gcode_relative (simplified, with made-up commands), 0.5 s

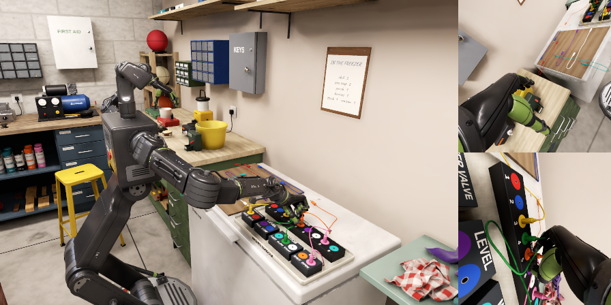R 512 -505 59, 30 -49 -82, 86 50 1, 2, tips 17 34 107, 18 56 109, 7 45 63, -10 43 56, -22 42 51. L 300 399 367, -1 0 -100, -87 49 1, 96, tips 15 12 123, 21 -106 124, 4 -106 125, -13 -107 122, -28 -104 102. Base. Camera -200 -1198 686, 46 82 -34, 87 -49 0

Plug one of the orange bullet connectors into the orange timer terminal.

T1 G91 G1 X-0.5 Y0.2 Z-0.2 A0.0 B0.0 C0.0 S8.9
T1 M100 (thumb) -2.3 -18.6 8.5
T1 M100 (index) -4.1 19.2 8.6
T2 G91 G1 X0.4 Y-0.3 Z0.0
